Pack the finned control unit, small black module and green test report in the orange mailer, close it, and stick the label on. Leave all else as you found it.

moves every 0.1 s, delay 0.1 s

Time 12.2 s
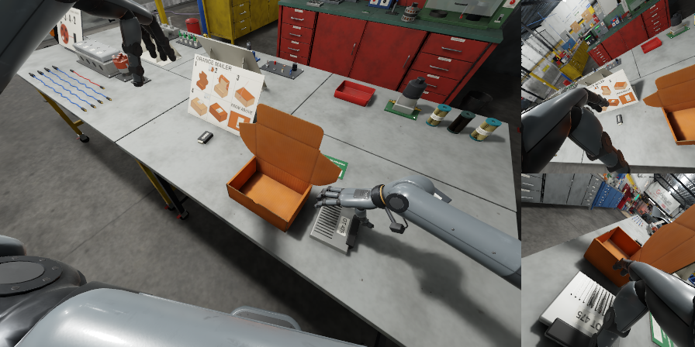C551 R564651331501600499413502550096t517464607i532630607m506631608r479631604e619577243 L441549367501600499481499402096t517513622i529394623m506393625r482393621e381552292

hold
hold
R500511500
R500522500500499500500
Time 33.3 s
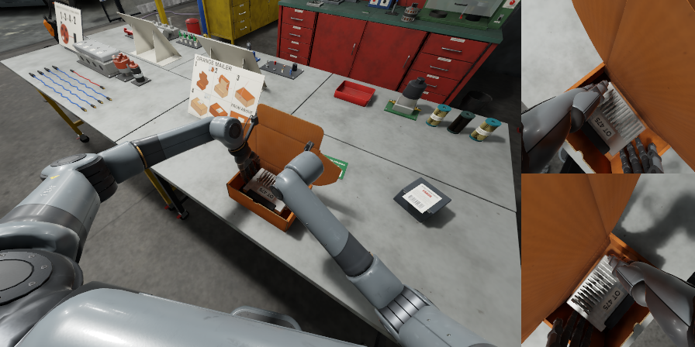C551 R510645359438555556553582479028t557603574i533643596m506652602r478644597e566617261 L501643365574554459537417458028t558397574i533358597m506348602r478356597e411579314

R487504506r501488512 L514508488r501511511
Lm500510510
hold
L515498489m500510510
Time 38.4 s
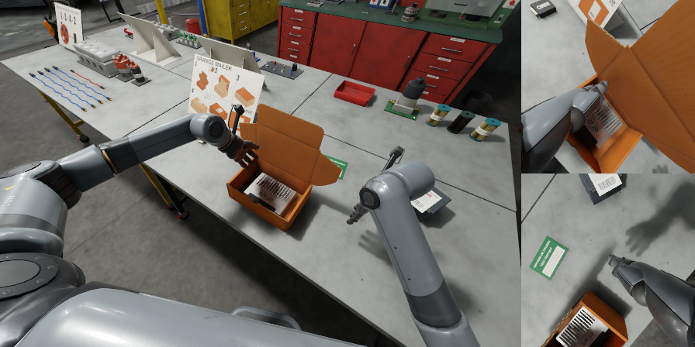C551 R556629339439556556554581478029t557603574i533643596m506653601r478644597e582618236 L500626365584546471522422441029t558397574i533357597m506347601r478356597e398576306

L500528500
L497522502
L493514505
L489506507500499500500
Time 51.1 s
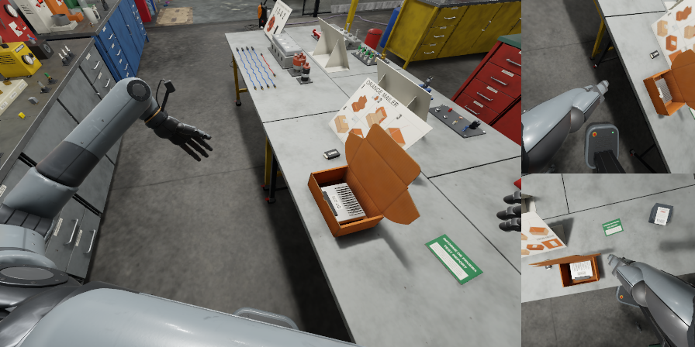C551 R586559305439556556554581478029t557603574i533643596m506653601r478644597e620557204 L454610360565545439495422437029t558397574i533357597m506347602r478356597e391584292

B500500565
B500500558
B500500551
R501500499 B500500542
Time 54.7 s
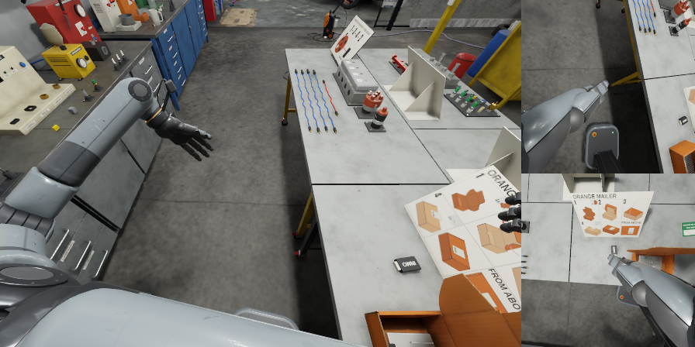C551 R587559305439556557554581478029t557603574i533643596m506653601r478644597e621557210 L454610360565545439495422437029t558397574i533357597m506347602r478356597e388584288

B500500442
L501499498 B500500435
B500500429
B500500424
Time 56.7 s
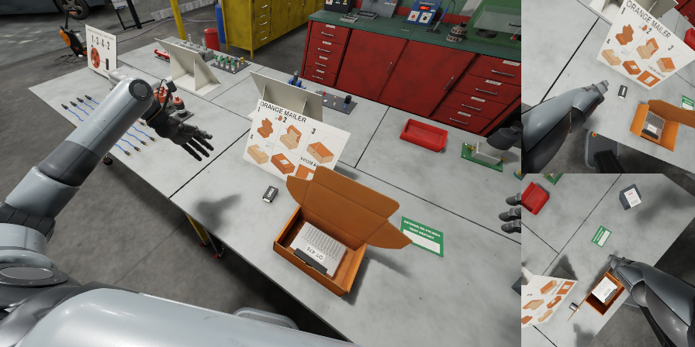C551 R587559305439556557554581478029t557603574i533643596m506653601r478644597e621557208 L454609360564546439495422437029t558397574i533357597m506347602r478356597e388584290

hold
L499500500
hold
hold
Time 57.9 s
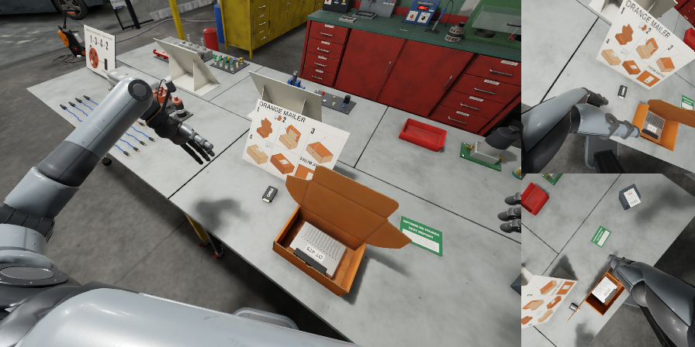C551 R587559305439556557554581478029t557603574i533643596m506653601r478644597e621557207 L454609360565545439495422437090t541493625i529391622m506383623r481383617e389584290

Lt486512496
Lt493505498
hold
hold
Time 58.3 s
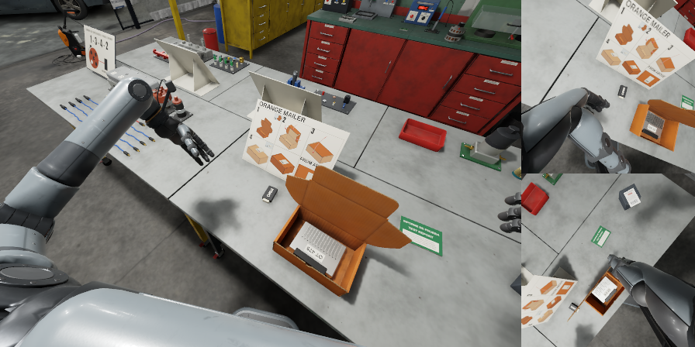C551 R587559305439556557554581478029t557603574i533643596m506653601r478644597e621557207 L454610360565545439495422437096t518512622i529397624m506393624r482393621e389584290

hold
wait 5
L505506501509509499500t499489502i500503500m500505500r500505500
L511511503517519497500t499484502i499508500m500510500r501510500
L513514504520522497500t500485501i499510500m500512500r501512500
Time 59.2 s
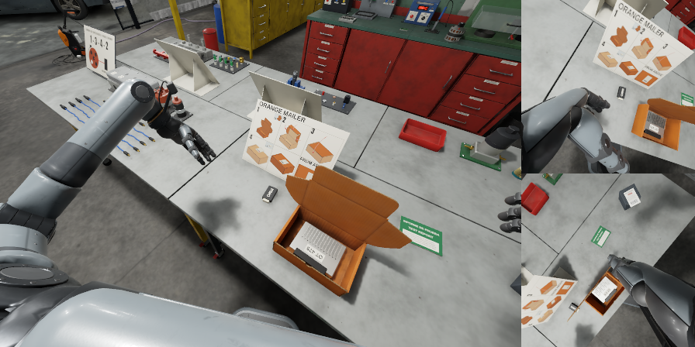C551 R587559305439556557554581478029t557603574i533643596m506653601r478644597e621557208 L455611360562548438491426434096t517510622i529399625m506394624r482394621e389585290

L514514504520522498500t500496500i499508499m500512500r501512500
L514514503521523498500t500497500i500501499m500505500r500505500
L514514503521523498500t500499500i500503500m500505500r500504500
L515515503520523499500t500494500i500501500m500500501
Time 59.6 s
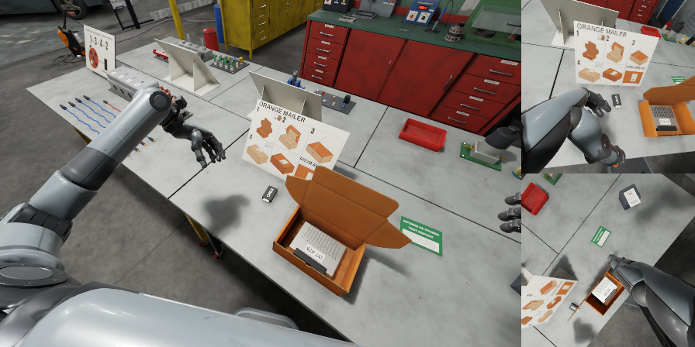C551 R587559305439556557554581478029t557603574i533643596m506653601r478644597e621557207 L461618362540567438460452422072t517497624i528409625m506408624r483408621e393588292

L516516503519523499500t500499500i500502500m500502500
L516516504519523499500t500496500i500502500r500501500
L517517504519523499500t500502500i500501500m500502500
L517518504519523500500
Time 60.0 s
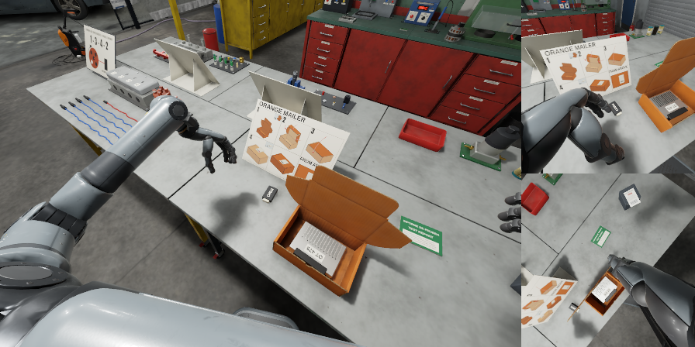C551 R587559305439556557554581478029t557603574i533643596m506653601r478644597e621557208 L467625364521583449433475430066t517493624i527411625m506410625r484410621e397591294

L519519504519524500500m500501500
L520519504519525499500
L521521504518525499500
L522522505518524499500
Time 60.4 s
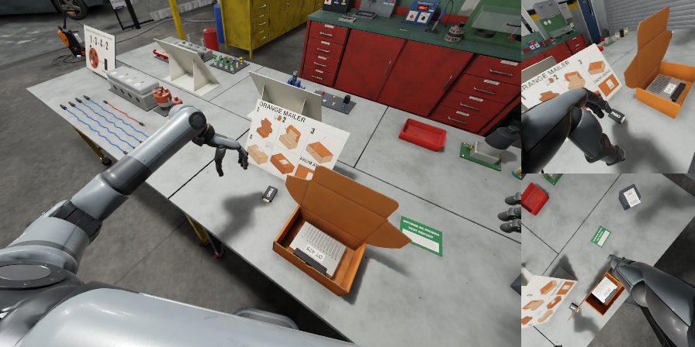C551 R587559305439556557554581478029t557603574i533643596m506653601r478644597e621557208 L475634366507595469411492455068t517495624i527411625m506411625r484411621e402594296

L523524506518524499500
L525525505518525499500
L526526505518525499500
L527528505517525498500
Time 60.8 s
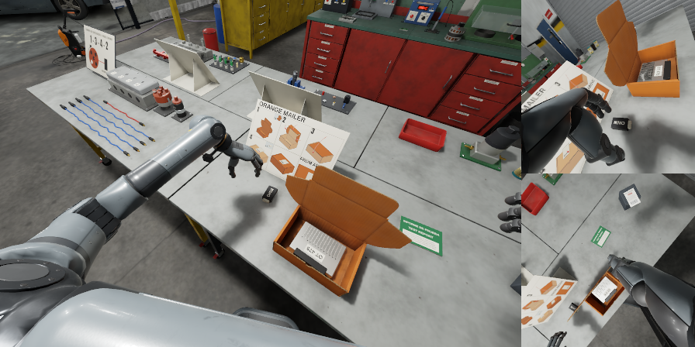C551 R587559305439556557554581478029t557603574i533643596m506653601r478644597e621557207 L485645369502600494401501489068t517495624i527411625m506411625r484411621e409597299

L529529505517525498500
L531531505517525497500
L532532505517525497500
L531532503516523497500
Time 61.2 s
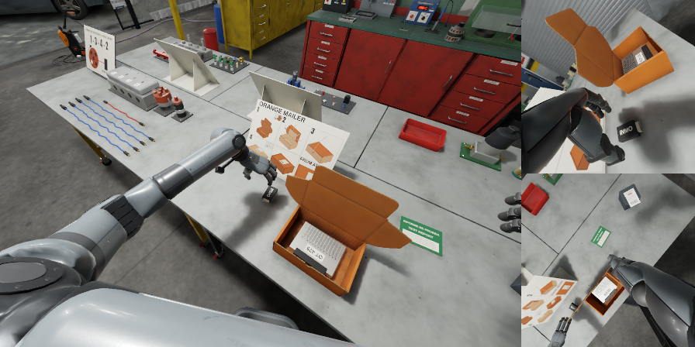C551 R587559305439556557554581478029t557603574i533643596m506653601r478644597e621557208 L498658372508598517404503528068t517495624i527411625m506411625r484411621e419600303

L527528502513520496500
L516516501508512498500
hold
L500499500
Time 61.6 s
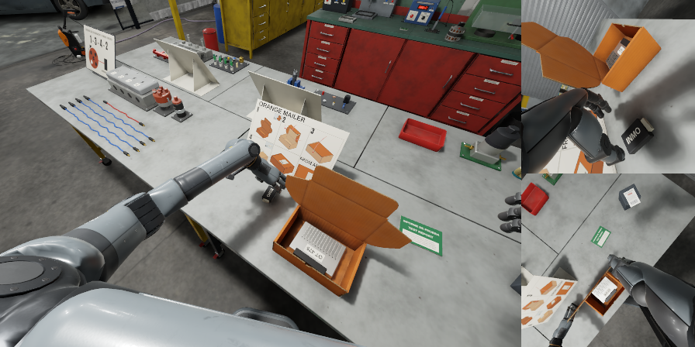C551 R587560305439556557554581478029t557603574i533643596m506653601r478644597e620557207 L507668374516594529413500550068t517495624i527411625m506411625r484411621e429601305

hold
L500502500
L499512501
L498523502
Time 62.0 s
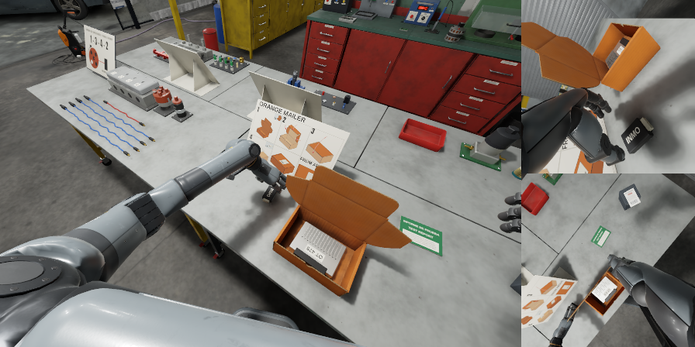C551 R587559305439556557554581478029t557603574i533643596m506653601r478644597e621557208 L508668374516594530413500550068t517495624i527411625m506411625r484411621e430602306

L498527503500499499500
L498526502
L498523501
L500518500
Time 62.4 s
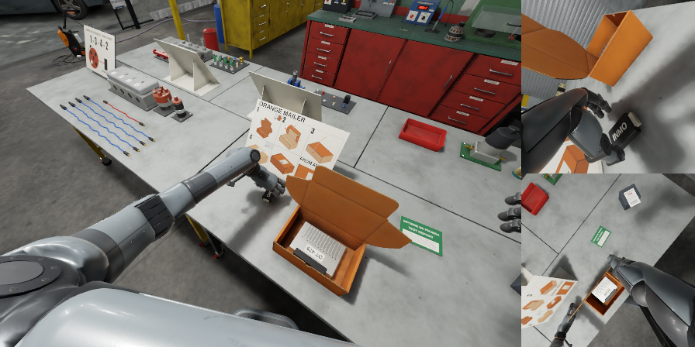C551 R587559305439556557554581478029t557603574i533643596m506653601r478644597e621557207 L506680375517594530413500549068t517495624i527411625m506411625r484411621e434603305

L500517500
L500515499
L500509500
L500503500
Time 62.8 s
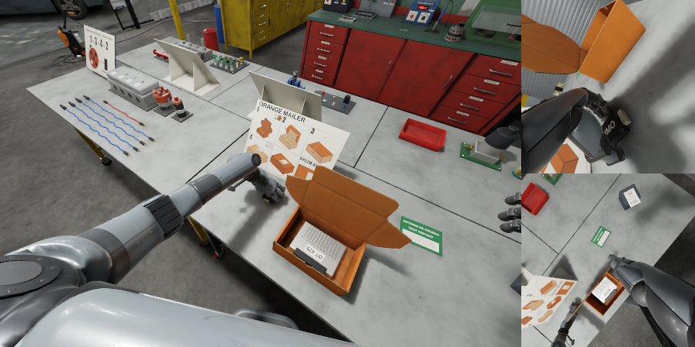C551 R587559305439556557554581478029t557603574i533643596m506653601r478644597e621557208 L506686375517594530413500549068t517495624i527411625m506411625r484411621e439603306

hold
hold
hold
Lt500498500i500502500m500503500r500503500
Lt500493500i499508500m500508500r501508500
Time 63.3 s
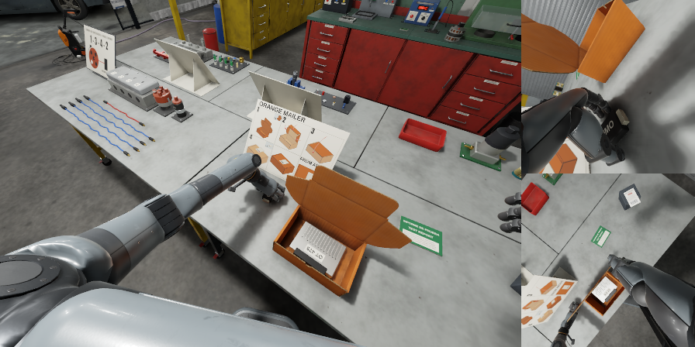C551 R587559305439556557554581478029t557603574i533643596m506653601r478644597e621557208 L506687375517594530413500549068t517495624i527411625m506411625r484411621e440603306

Lt500489500i499511500m500512500r501512500
Lt500489500i499511500m500512500r501512500
Lt500490500i499506500m500505500r500505500
Lt500497500i499505500m500505500r500505500
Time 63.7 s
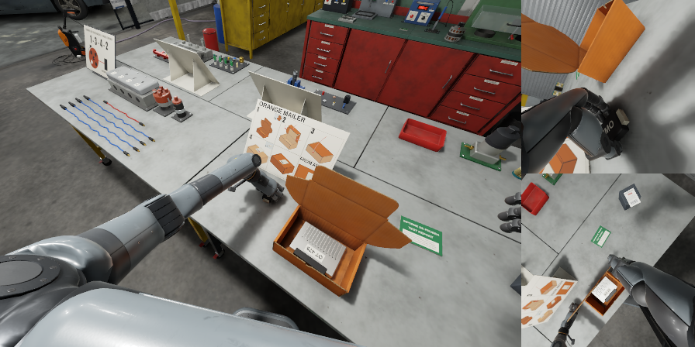C551 R587559305439556557554581478029t557603574i533643596m506653601r478644597e621557207 L506687375517594530413500549044t517484624i526423625m506424625r485424621e440603306

Lt500500499i500502500m500501500r501506500
Lt501495499i500505499m500503499
Lt501487498i499507499m500503499
Lt501485498i499508499m500504499
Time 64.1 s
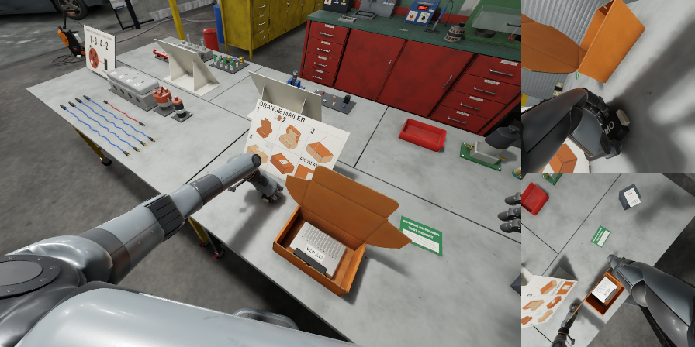C551 R587559305439556557554581478029t557603574i533643596m506653601r478644597e621557207 L506687375517594530413500549042t517484623i526426625m506426625r485430621e440603306

Lt501484498i499510499m500506499r500501500
Li499511498m500507499r500503500
hold
Lt502484497
hold
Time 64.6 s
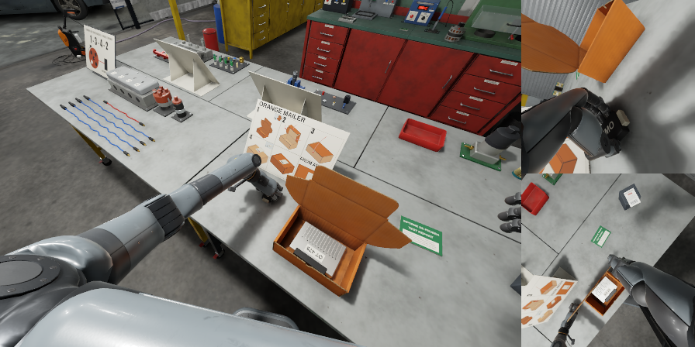C551 R587559305439556557554581478029t557603574i533643596m506653601r478644597e621557208 L506687375517594530413500549040t516483624i526427625m506426625r485431621e440603306

L500498500t502485497i499508498r500503499
L500485500t501486498m500505499
L497472499500500501500
L486468492498498504500t501484497i499509498
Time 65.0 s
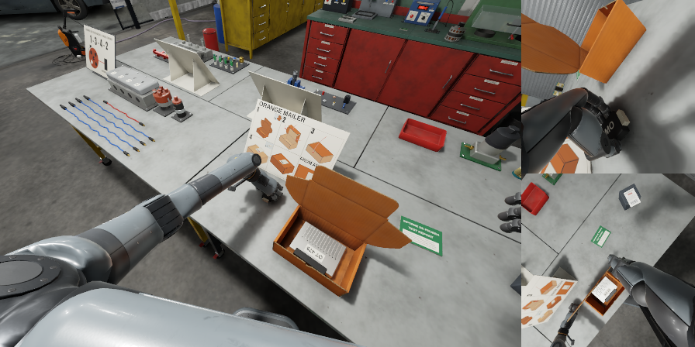C551 R587560305439556557554581478029t557603574i533643596m506653601r478644597e621557207 L506684375517594530413500549040t517483624i526427625m506427625r486432621e438603305

L474471483495496507500t501483497
L468473473494493511500m500505498
L470475464494490513500
L480475458497487514500
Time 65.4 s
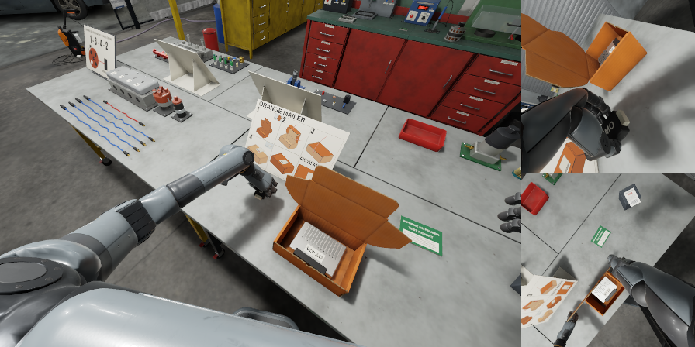C551 R587559305439556557554581478029t557603574i533643596m506653601r478644597e621557207 L497672368506597526410494544040t517483624i526427625m506427625r486432621e422603301

L491474456499485513500
L503474456501483511500
L512475456503482510500
L521476456504480509500
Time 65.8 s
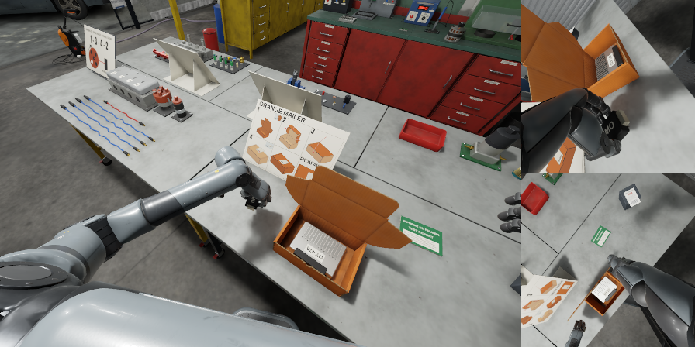C551 R587559305439556557554581478029t557603574i533643596m506653601r478644597e621557208 L492660350483596523406477524040t517483624i526427625m506427624r486432621e409603292

L529476456505477507500
L536479459507475505500
L542483462508475503500
L548488464509474500500
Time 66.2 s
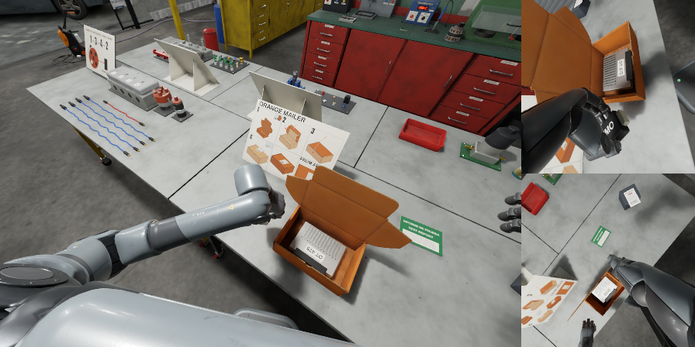C551 R587559305439556557554581478029t557603574i533643596m506653601r478644597e621557208 L502650331466591522406467491040t517483624i526427624m506427624r486432621e415610287

L552493470510473498500
L554501477510473495500
L557509483510474492500
L554518492510476490500
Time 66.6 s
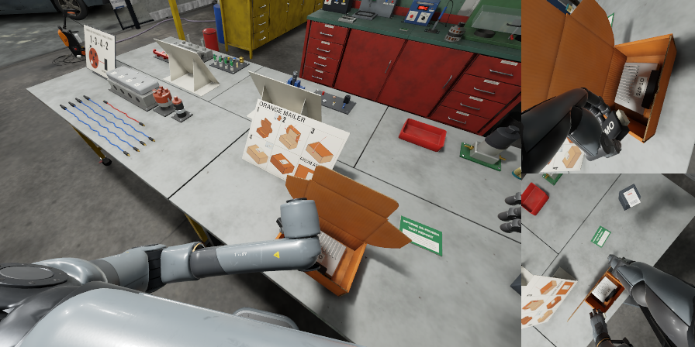C551 R587559305439556557554581478029t557603574i533643596m506653601r478644597e621557208 L524647318460590519417474450040t517483624i526427624m506427624r486432621e437618283

L552524499510478488500
L543527506508482488500
L533526509506487489500e524495501
L517517507503493493500e511496505
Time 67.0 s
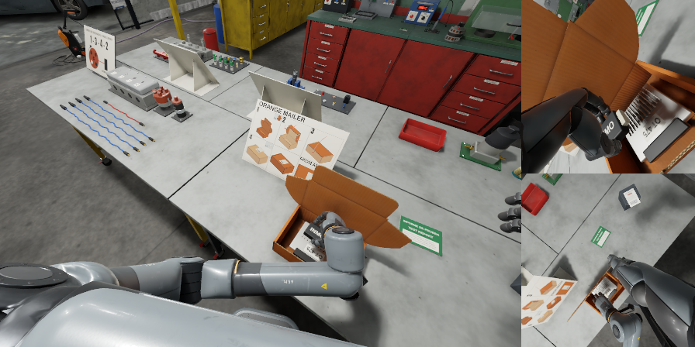C551 R587559305439556557554581478029t557603574i533643596m506653601r478644597e621557208 L546656316468593519436494423040t517483624i526427624m506427624r486432621e457619278

L505507504e503498503
L499502501500500499500e499500501
hold
L499502500
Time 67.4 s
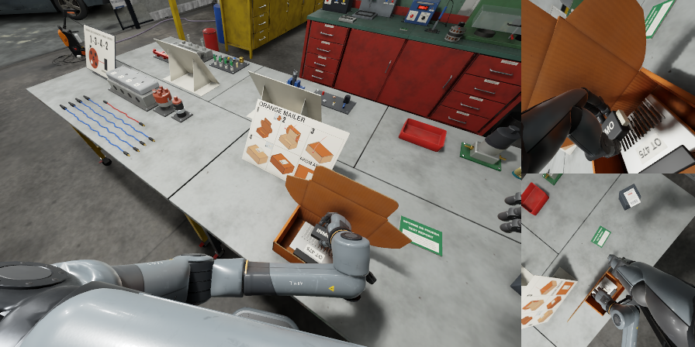C551 R587560305439556557554581478029t557603574i533643596m506653601r478644597e621557207 L551660318472594520441500419040t517483624i526427624m506427624r486432621e460618279

L502511500e500498506
L503522500e501496511
L504527501e503495511
L504527501e504494511
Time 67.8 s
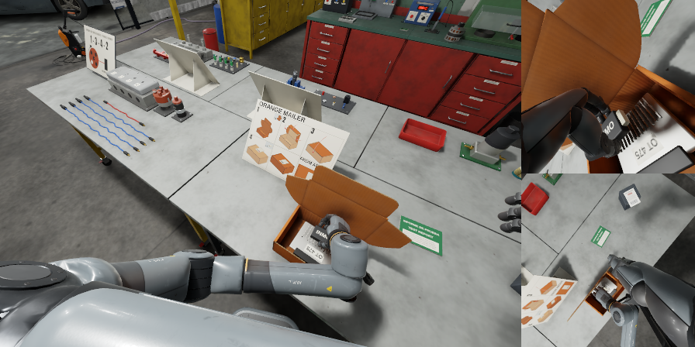C551 R587559305439556557554581478029t557603574i533643596m506653601r478644597e621557208 L551663318472594520441500419040t517483624i526427624m506427624r486432621e460617281

L502522500e504494510
L501516499e502495508
L500513499e502497506
L500511499e502498504
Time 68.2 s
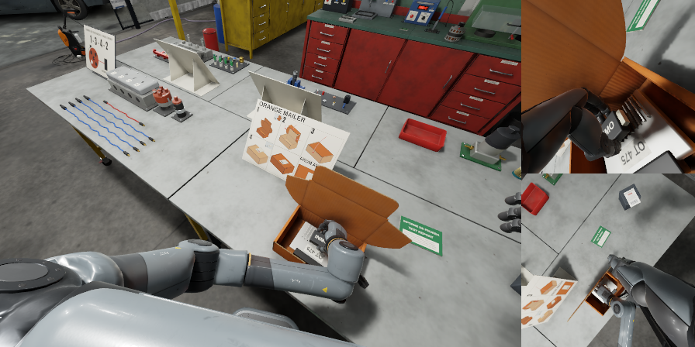C551 R587559305439556557554581478029t557603574i533643596m506653601r478644597e621557207 L552674318472594520441500419040t517483624i526427624m506427624r486432621e462615285

L500506501e501498503
L500502500
hold
hold
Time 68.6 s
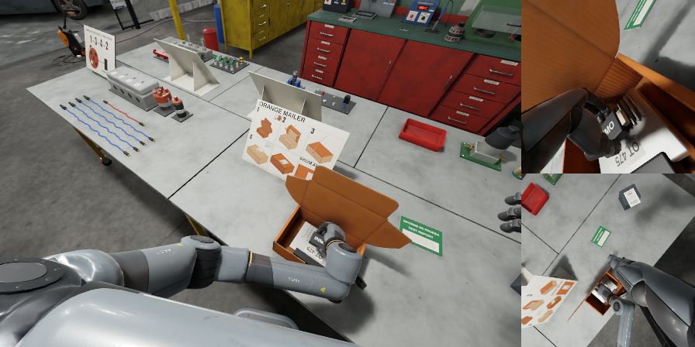C551 R587559305439556557554581478029t557603574i533643596m506653601r478644597e621557207 L552678318472594520441500419040t517483624i526427624m506427624r486432621e462614287

Lt501487498i500506499m500504499r500502499
Lt500496500i500502500m500501500r500501500
Lt500501500i500499500m500499500r500499500
Lt500501500i500499500m500499500
Lt500502500i500498500m500498500r500497500
Lt500502500i500498500m500498500r500497500
Lt500505500i501494500m500494500r499493500
Lt500508500i501488500m500490500r499488500
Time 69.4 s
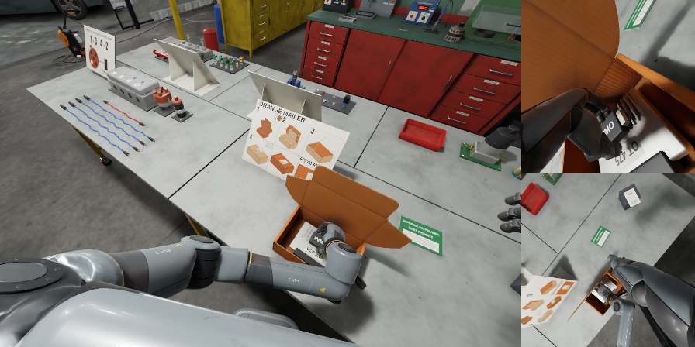C551 R587560305439556557554581478029t557603574i533643596m506653601r478644597e621557208 L552678318472594520441500419046t517486624i526424625m506424625r485429621e462614287

Lt500506500i501487500m500491500r499488500
Lt500503500i501489500m500492500r499491500
Li501493500m500494500
hold
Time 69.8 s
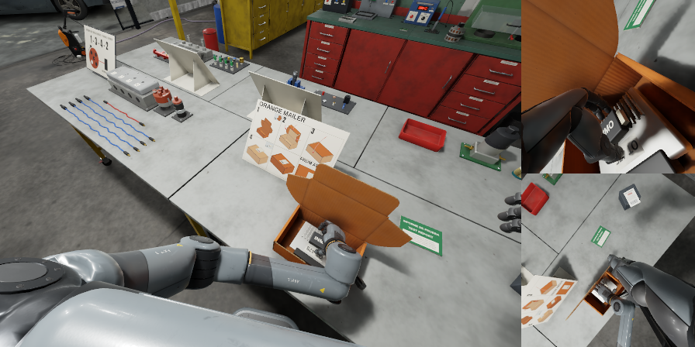C551 R587559305439556557554581478029t557603574i533643596m506653601r478644597e621557208 L552678318472594520441500419064t516493624i527411625m506415625r484415621e462614287

L501498501m500496500r500499500
L501483501i500500499
L501467501i500503500
L500459501i500505500m500498499
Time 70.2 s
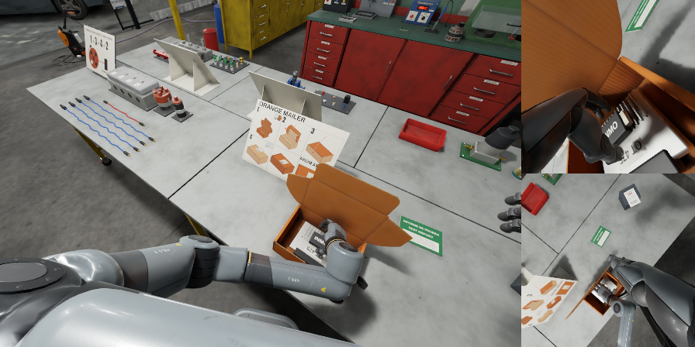C551 R587560305439556557554581478029t557603574i533643596m506653601r478644597e621557207 L552673318472594520441500419066t516493624i528410624m506412625r484414621e461614287

L499461501m500500499
L500475501
L500491501m500501500
Lm500501500
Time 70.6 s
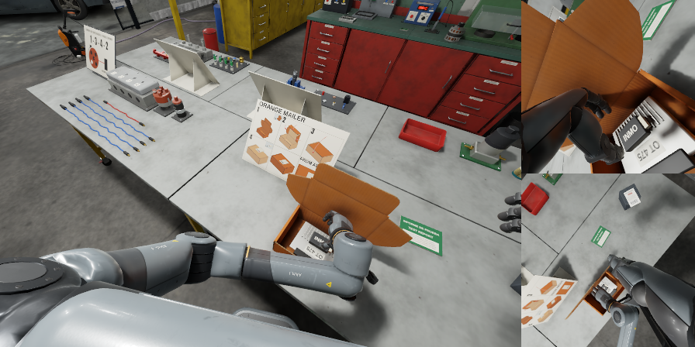C551 R587559305439556557554581478029t557603574i533643596m506653601r478644597e621557208 L552661318472594520441500419064t516493624i527414624m506412624r484414621e460613289

Lm500501500
Rt501500500 Lm500501500
Rt511492504i499495505m500497502 Lm500501501
Rt523467520i499489511m500490509r501494506
Rt513438538i497475521m500475518r502486513
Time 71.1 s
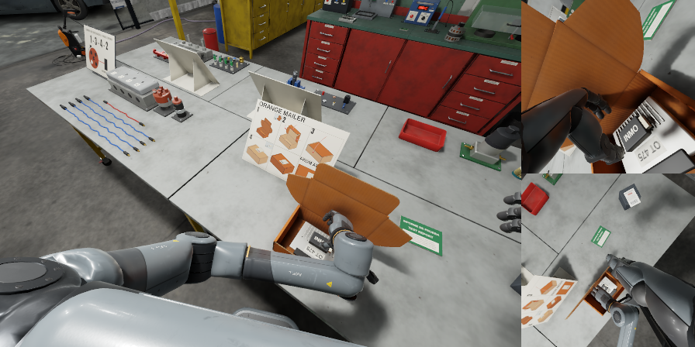C551 R587559305439556557554581478030t564599576i533640600m506651604r478644597e621557208 L552661318472594520441500419063t516493624i527414624m506413625r484414621e460613289

Rt479416544i497473519m500465518r503471520
Rt445419530i498481513m500468513
Rt447445511i498486507m500480505
Rt468470498r501489504
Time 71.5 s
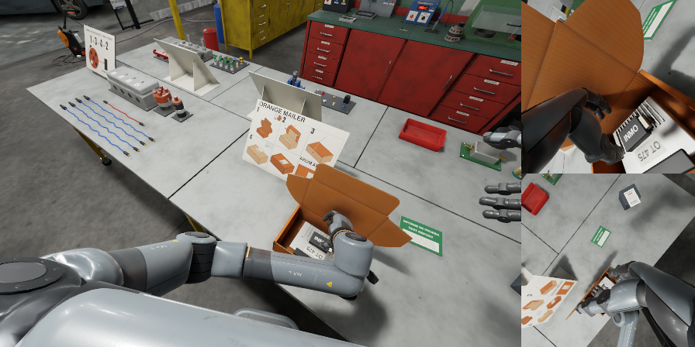C551 R587560305439556557554581478082t552517624i530613620m506616623r481618617e621557208 L552661318472594520441500419063t516493624i527414624m506414625r484414621e460613289

Rt486488496
Rt494495498m500499500
hold
hold
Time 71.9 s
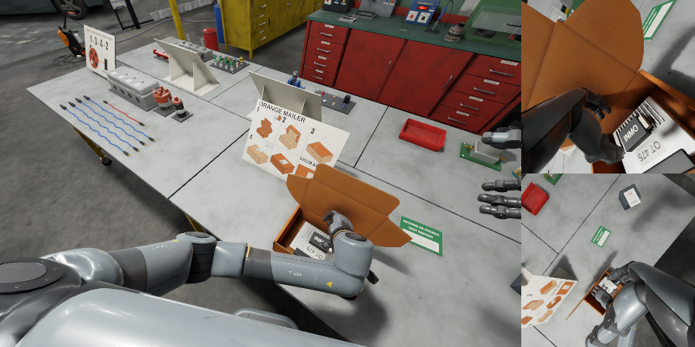C551 R587560305439556557554581478096t517487622i529606624m506608624r482607621e621557208 L552661318472594520441500419063t516493624i527414624m506414625r484414621e460613289

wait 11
R513507510506504504500t500511502i500496501m500495500r501494500 L500498498e500499503
R528515520511509508500t500517502i499490501m500489500r501489500 L500496496
R539522526514511509500t500517501i499488501m500488500r501487500 L500496496
R544525529516513507500t500512500i499488500m500488500r501487500 L500496496
